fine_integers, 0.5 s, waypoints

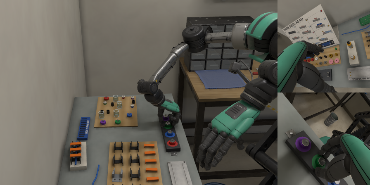R 377 -355 35, 1 1 -100, -100 5 -1, 29, tips 15 25 125, 23 69 126, 6 69 126, -10 41 66, -21 39 59. L 565 192 321, 0 0 -100, -100 0 0, 96, tips 15 12 123, 21 -106 124, 4 -106 125, -13 -107 122, -28 -104 102. Base. Camera 1029 693 827, -39 -79 -47, -90 44 0
37670,-35520,3456,-21616,22660,25,2947,1524,2461,12477,2337,6886,12584,647,6930,12579,-1005,4053,6633,-2143,3901,5943,56469,19161,32133,22192,-22202,1,9600,1511,1200,12309,2107,-10567,12423,401,-10620,12530,-1250,-10690,12154,-2810,-10439,10221,0,0,0

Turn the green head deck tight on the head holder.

37622,-35574,3371,-30514,7480,-107,2937,1511,2383,12476,2333,6879,12585,648,6953,12573,-1008,4062,6640,-2098,3897,5897,56439,19153,32143,22189,-22201,6,9600,1511,1200,12309,2107,-10567,12423,401,-10620,12530,-1250,-10690,12154,-2810,-10439,10221,11,-7,0
